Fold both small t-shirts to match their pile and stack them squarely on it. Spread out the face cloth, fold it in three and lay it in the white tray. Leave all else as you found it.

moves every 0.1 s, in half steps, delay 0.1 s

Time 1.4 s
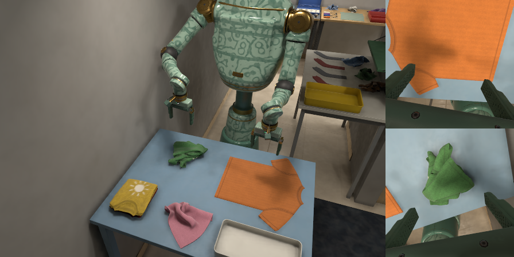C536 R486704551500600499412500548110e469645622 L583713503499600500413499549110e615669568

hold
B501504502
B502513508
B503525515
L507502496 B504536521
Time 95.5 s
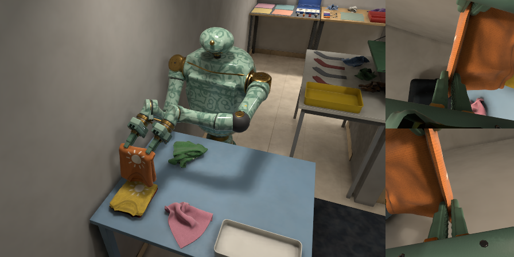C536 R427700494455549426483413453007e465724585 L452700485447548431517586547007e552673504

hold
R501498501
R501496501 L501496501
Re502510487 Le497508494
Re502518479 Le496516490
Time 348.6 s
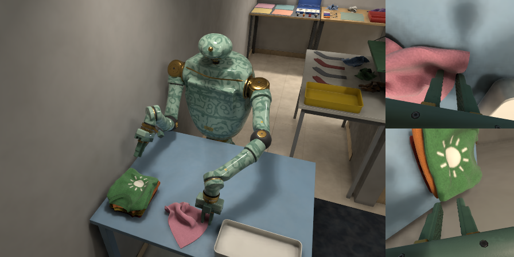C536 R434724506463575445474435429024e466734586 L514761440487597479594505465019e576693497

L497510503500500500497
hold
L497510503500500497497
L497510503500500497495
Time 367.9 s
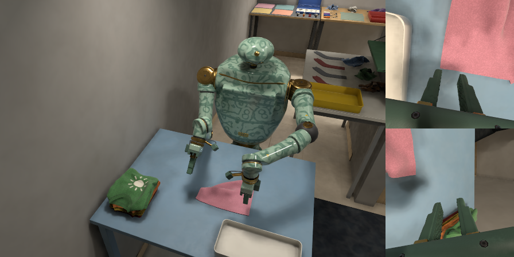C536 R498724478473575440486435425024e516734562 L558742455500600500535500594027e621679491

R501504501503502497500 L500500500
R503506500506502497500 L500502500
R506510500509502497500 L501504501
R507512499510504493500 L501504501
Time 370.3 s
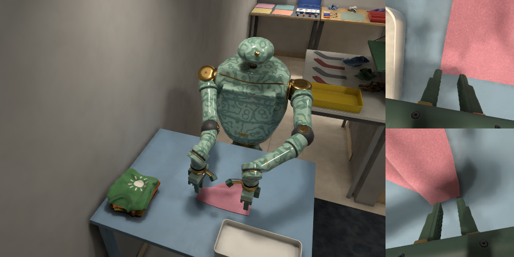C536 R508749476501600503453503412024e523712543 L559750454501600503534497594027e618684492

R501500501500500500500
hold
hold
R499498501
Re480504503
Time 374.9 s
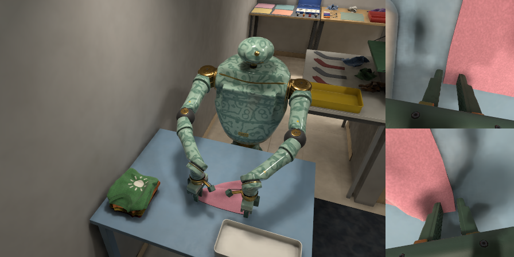C536 R508762474502600505449505414024e492692540 L560762452502600505530494595024e612691495

hold
R501502501500500500497 L500504503499500501497
R503502503 L501504504
R503502503 L501504504
R501502504500500500497 L501504504500500500497
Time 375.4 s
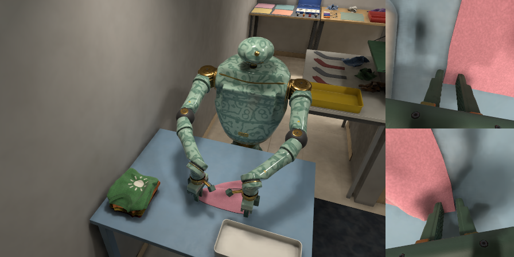C536 R508762474502600505449505414021e492692540 L560762453502600505530495595022e614690495

R501502504 L503504506
R501502504500500500497 L501504504500500500497
L503504503
R501502504500500500497 L501504504500500500497
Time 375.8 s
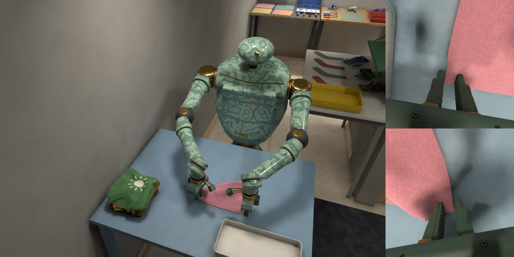C536 R508762474502600505449505414017e491692541 L560761453501600505530495595018e615690495

L501504504
R503502503500500500497 L503504506501500499496
R503502503
R503502506500500500493 L501504504500500500493
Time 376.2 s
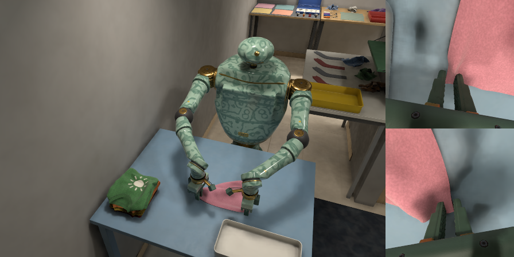C536 R508762475502600505449505414014e490692541 L560761454502600505530495595015e615690494

R504502507500500500493 L503504506500500500493
R503504509 L503506509500500500495
L504506507500500500495
hold
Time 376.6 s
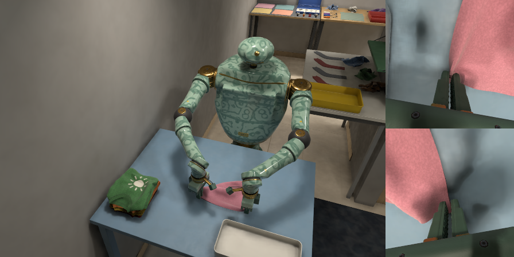C536 R509762476502600504448505414007e489692542 L560761455501600505530495595005e616690494

hold
hold
R500498503500498500500 L503502503500500500490
R501492504499496501500 L504496507
R501482507497492503500 L504486510497502500500
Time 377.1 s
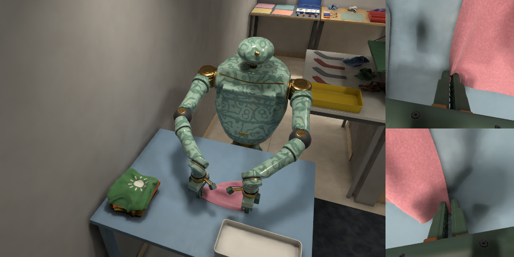C536 R509761476502600504449505414007e488691542 L561761455501600504530495595004e618690494

R504472510494488503500 L506474511496502501500
R504464513494486503495 L507462516494504503500
R504458513494486503500e472472511 L506458517491504503500e537468489
R504454513491486503500e470468513 L506456517491504503500e534464489
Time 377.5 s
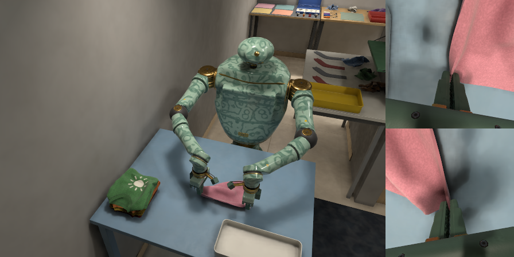C536 R510756478500600501456500410002e483689544 L562756457500600501532499595003e624687492

R506454514491488503500 L507454518493504504500
R506454514491490503500 L507452518493502504500
R504454513491494503500 L507454516491502503500
R506456514491498503500 L506454514490502504500
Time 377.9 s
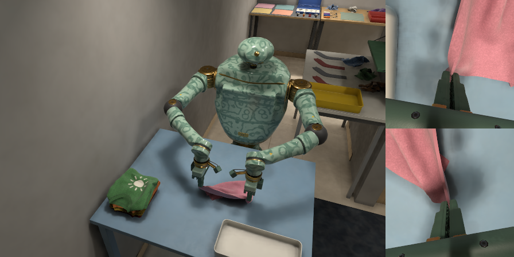C536 R511746481498600494465493407002e476682547 L563746461498600494534506594003e631680490

R506456514490498504500 L504454516490500504500
R504452516489498506500 L506450517487500504500
R506448517486500506500 L506448517487500504500
R506446517486500506500 L504448518486500506500
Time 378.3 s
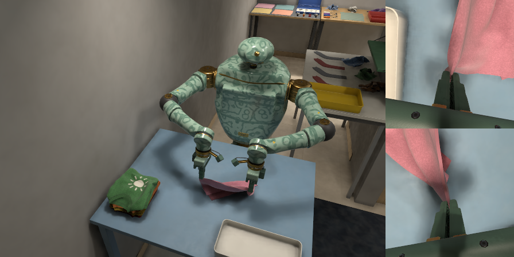C536 R512736484495599485466484407002e471676550 L564736464494599485534516593003e638673490

R504446516486500506500 L503448517486500506500
R504448516484500507500 L503446514484500507500
R503448514484500507500 L503448511483500506500
R503450511486500506500 L503452511484500504500
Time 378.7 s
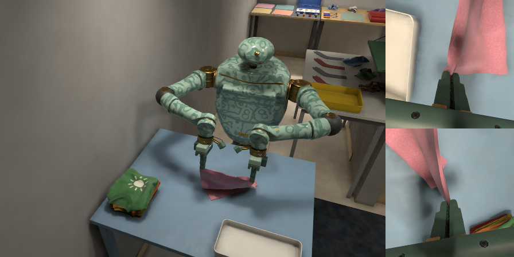C536 R513724487490596473467472410002e467669554 L565724468490596474533528590003e643666491

R503454506486500506500 L501454507486500506500
R501456501486500506500 L500454500486500506500
R499456499486500506500 L500456497486500506500
R497456494486500506500 L497456494486500506500
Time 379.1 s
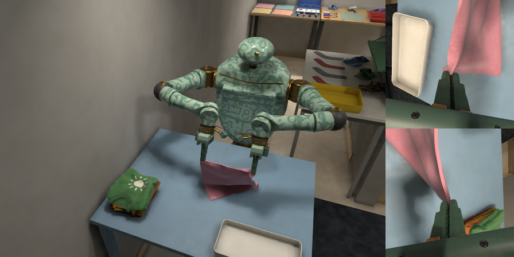C536 R513712489486591462469459414002e465662557 L565712469486591462532541586003e646660492

R496456493484500507500 L496454493483500506500
R496454490484500507500 L496454490483500506500
R494454489484500507500 L496454490484500507500
R494456489484500507500 L494458489484500507500
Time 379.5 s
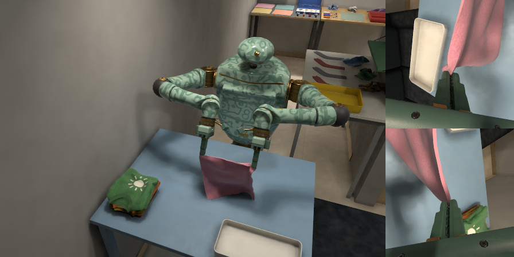C536 R512704487483586453471449419002e465659558 L564704467483586452530551581003e647656493

R494458489484500507500 L493460487483500506500
R494462489486500506500 L494462489486500506500
R494466489487500504500 L494466489487500504500
R496472490489500503500 L496470490490500504500
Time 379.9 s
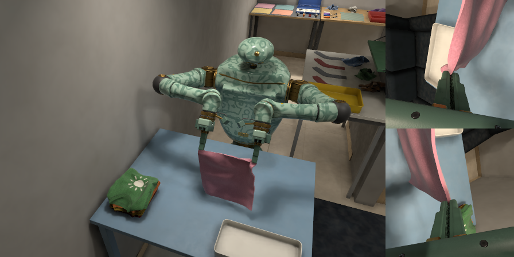C536 R511695484479580443473439425002e464656559 L563695465479579443527561575003e648653493

R496476493490500504500 L496476493490500504500
R497482494493500504500 L497482494
R499488496 L497488497496500501500
hold
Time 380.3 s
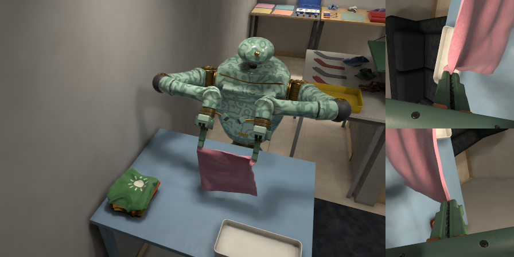C536 R510690482477575438475434430002e464655560 L562690463477575438526566570003e648652494

hold
hold
hold
hold
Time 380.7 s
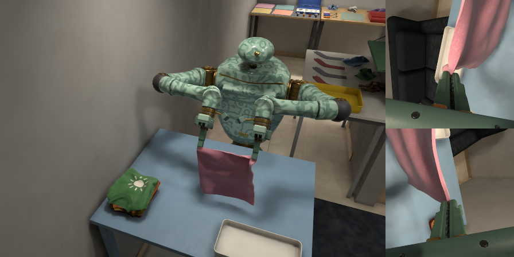C536 R510689482477575438475433430002e464654560 L562689462477574437526567570003e647652494

R501498504
hold
L501498501
R500500500
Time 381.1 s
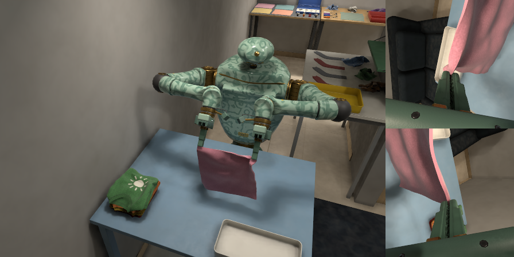C536 R510689482477575438475433430002e464654560 L562689463477574437526567570003e647652494

hold
hold
hold
hold
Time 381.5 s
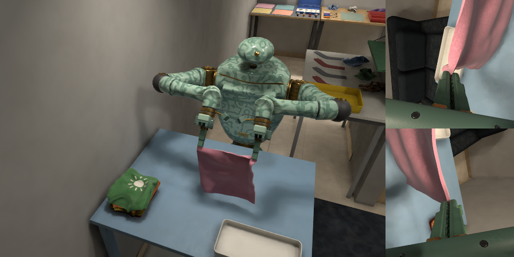C536 R510689482477575438475434430002e464654560 L562689462477574437526567570003e647652494

hold
hold
hold
hold
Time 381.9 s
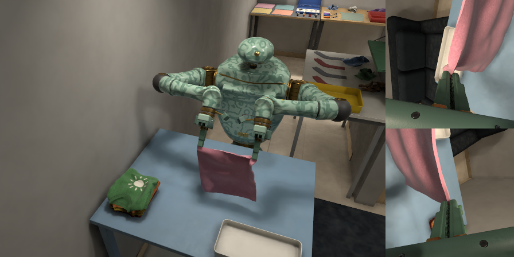C536 R510689482477575438475434430002e464654560 L562689462477574437526567570003e647652494

hold
hold
hold
hold
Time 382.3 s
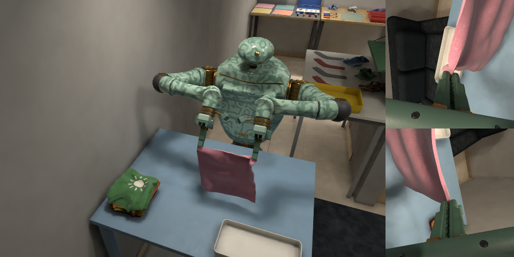C536 R510689482477575438475434430002e464654560 L562689462477574437526567570003e647652494

hold
hold
hold
hold
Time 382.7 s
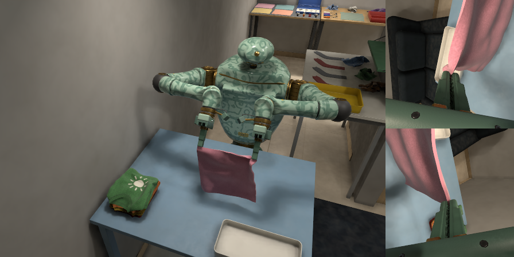C536 R510689482477575438475434430002e464654560 L562689463477574437526567570003e647652494

hold
hold
hold
hold
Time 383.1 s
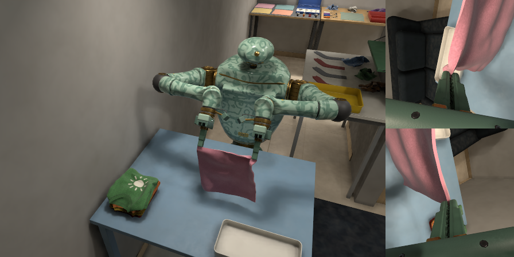C536 R510689482477575438475434430002e464654560 L562689463477574437526567570003e647652494

R499500499 L500500497
R497504494 L499504493
R497508489 L494508489
R496510484 L493512484
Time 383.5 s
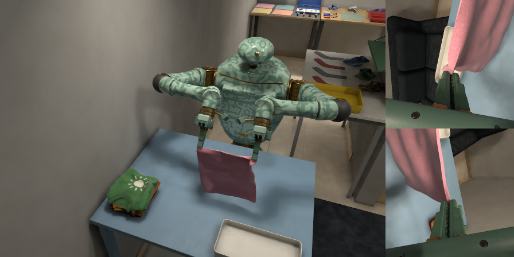C536 R509690482477575438475434430002e464655559 L562689462477574437526567570003e647652494

R493514482 L493514482
R490516482 L493514482
R490518482497500500500 L493516482
R493518484 L494518483
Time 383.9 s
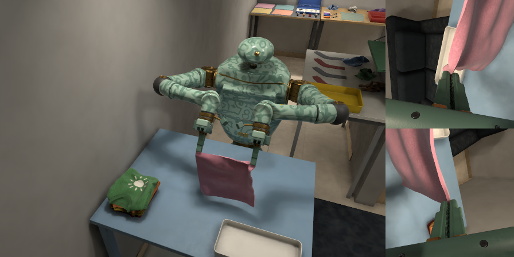C536 R508693477477575438475434430002e465658558 L560693458477575438526567570003e646655493

R496518487 L496518487
R497518491 L499516493
R499516499 L499516499
R501514504 L500518503
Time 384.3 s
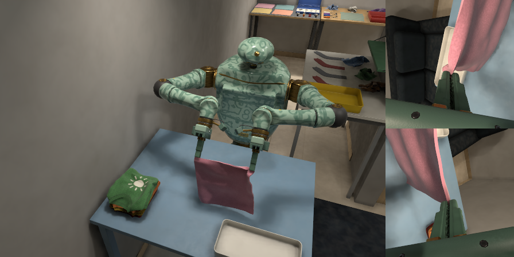C536 R507698474477574437475433430002e465662557 L559697454477575437526567570003e645659492

R503516506 L501518507
R503518509 L504516507
R504520510 L504518510
R504520510 L506520511
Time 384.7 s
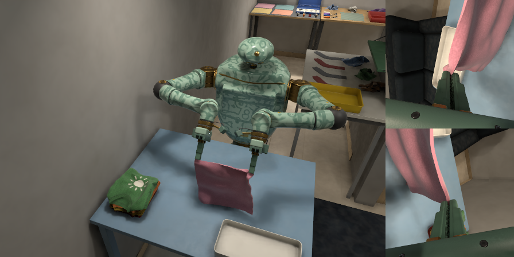C536 R507701475477574437475433430002e465663557 L559701455477574437526567570003e645660492

R503518511 L506518511
R506516514 L504516513
R507516516 L507516516
R507516518 L508516520
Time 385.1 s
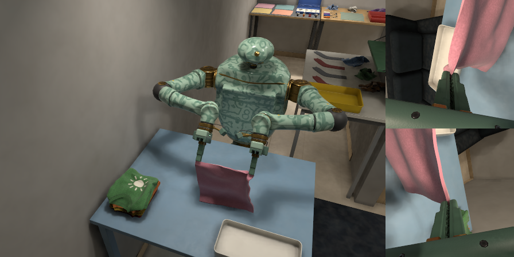C536 R508706478477574437475433430002e464666558 L560706458477574437526567570003e646663491

R510514524503500500500 L508514523501500499500
R510514527 L510514527
R511514528 L511514531503500500500
R514516531501500499500 L512516533
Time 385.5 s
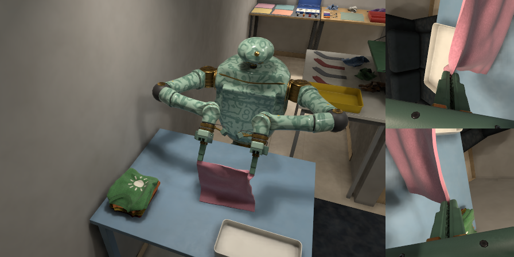C536 R510709482477575438475434429002e463666558 L562709462477575438526566570003e647663491

R512516533504500499500 L512516533503500497500
R512518533 L512518533503500497500
R512520533503500500500 L512520533
R512524533504500499500 L514522531503500500500
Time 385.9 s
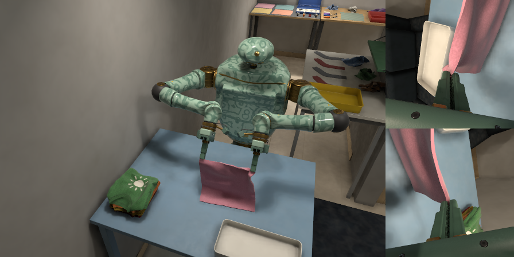C536 R512713489478576439474435428002e462667559 L565713470478576440527564572003e648664492

R514526534 L512524533504500499500
R514528534503500500500 L511528534
R514528534504500499500 L512530535503500497500
R514528534 L512530535504500499500e501504499
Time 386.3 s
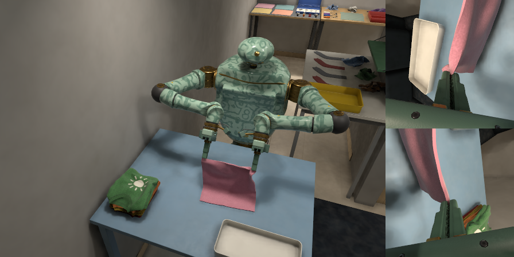C536 R515719497478578441474437427002e462669560 L567719477478578441527563573003e649666492

R514530534504500499500 L514530534504500499500
R514532534 L514528534504500499500
R512532533503500500500 L512530533
R512530533504500499500 L512532533504500499500
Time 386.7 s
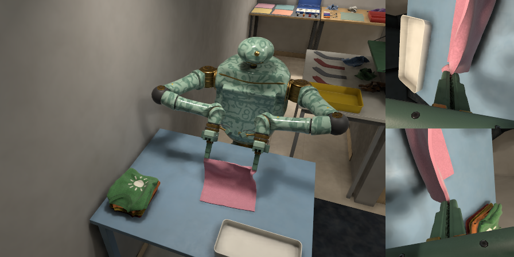C536 R518726504479580443473439425002e462672559 L570726484479580443528560575003e649668491

R512532533 L511532534
R512532533504500499500 L512532533504500499500
R514532531504500499500 L512532533
R513532530504500499500 L511532531503500497500
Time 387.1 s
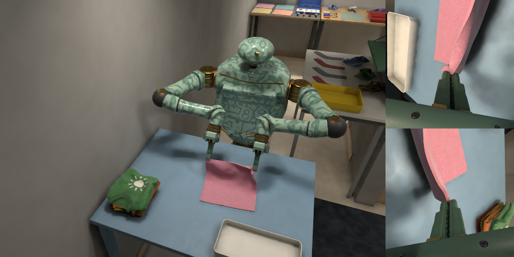C536 R521734512480582446472442423002e463677559 L573734492480582446528558577003e648673491

R511532531 L513532530506500497500
R511532531504500499500 L513530530
R511528528 L511528528503500500500
R511526526504500499500 L510528527503500497500
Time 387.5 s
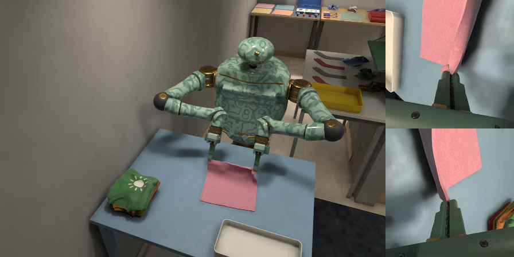C536 R523741519481583448472445422002e464681558 L575741499481583448529555578003e646678491

R510526524 L510526524503500497500
R510526524 L510524524504500499500
R510524524501500499500 L510524527
R510526527504500499500 L510526527503500500500
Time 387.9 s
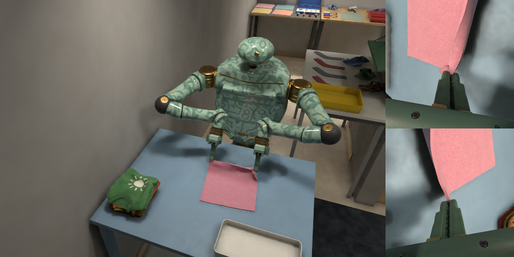C536 R525746523481584449471446421002e465685557 L577746503482585450529553579003e645681491

R508526526 L510526524
R510526524503500500500 L510524524501500499500
R510524524 L510524524503500497500
R510522521501500499500 L508522523
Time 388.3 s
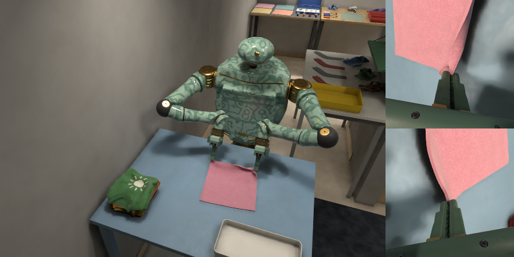C536 R527753529482585451471448420002e467691557 L579753509482585451530552580003e643687492

R508520520503500497500 L508520520503500500500
R507518518 L507518518503500500500
R507516516503500500500e507508496 L507516516
R504514513 L506514514501500499500
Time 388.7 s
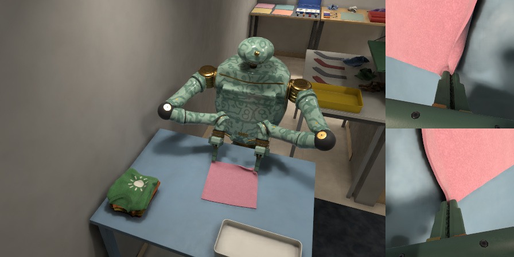C536 R529757533483586452470449419002e468694557 L581757514482586453530551581003e642691493

R503508509 L504510510
R501504507
R501502504 L500502503
hold
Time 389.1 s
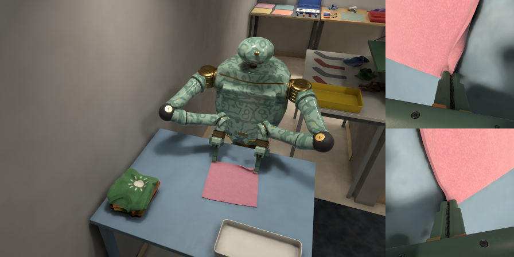C536 R529759535482586453471449419002e469695557 L582759515483587453530550581003e642692493

hold
hold
R500500500503500497500 L504498504503500500500
R500502500506500497500 L507500507504500499500
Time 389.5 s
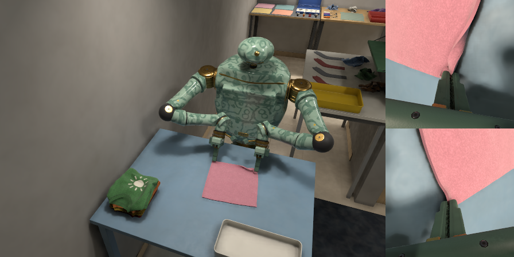C536 R529759535483586453470450419002e469695557 L582759515483587453530550581003e641693493

R501502501506500497500 L508500511506500497500
R501502501506500497500 L510500513509500497500
R500502500507500499500 L508500511509500497500
R501502501507500499500 L507502510506500497500
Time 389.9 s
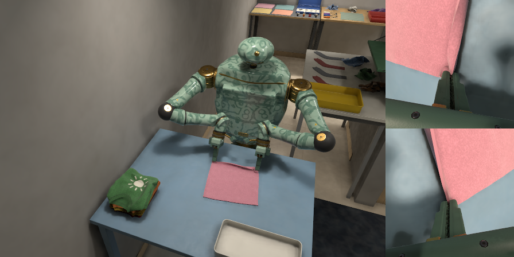C536 R529760535484589456470454417002e468694558 L583759518484589457531545584003e643692493

hold
R499500501501500499500 L503500503
hold
hold
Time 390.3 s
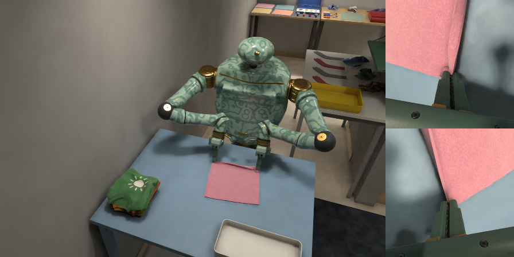C536 R529760535485590458469456416002e467694558 L584760519485590459531544584003e643692493

R497496494500500500519 L499496493500500500519
R496494487 L494492486
R496494490 L496492490
hold
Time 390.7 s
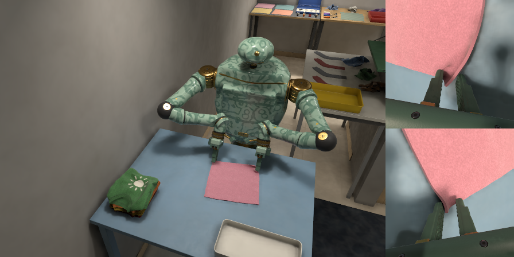C536 R529759533485590458469456416021e467693558 L583759517485590459531544584022e644691493

R500498500
L500500500
hold
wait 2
R500500503504500499500 L501500504504500499500
